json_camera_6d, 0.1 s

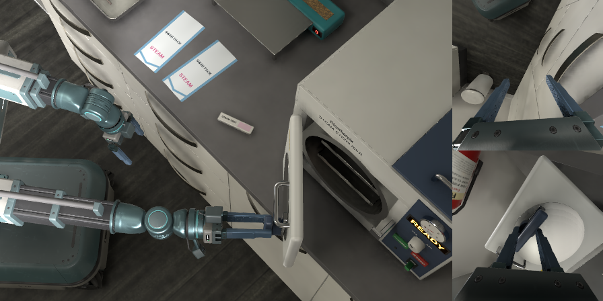R 89 168 1378, 100 2 -4, 5 -61 79, 35. L -255 -11 1709, 23 41 88, 32 -89 34, 80. Camera 2426, -3 -37 -93
{"right": {"position": [0.089, 0.168, 1.378], "rotation": [0.006, 0.790, 0.613, 0.046, -0.612, 0.789], "gripper": 0.035}, "left": {"position": [-0.255, -0.011, 1.709], "rotation": [-0.921, -0.201, 0.334, 0.315, -0.888, 0.336], "gripper": 0.080}}

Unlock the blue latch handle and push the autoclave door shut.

{"right": {"position": [0.098, 0.172, 1.377], "rotation": [0.030, 0.817, 0.576, 0.001, -0.577, 0.817], "gripper": 0.000}, "left": {"position": [-0.255, -0.011, 1.709], "rotation": [-0.921, -0.201, 0.335, 0.315, -0.888, 0.335], "gripper": 0.080}}
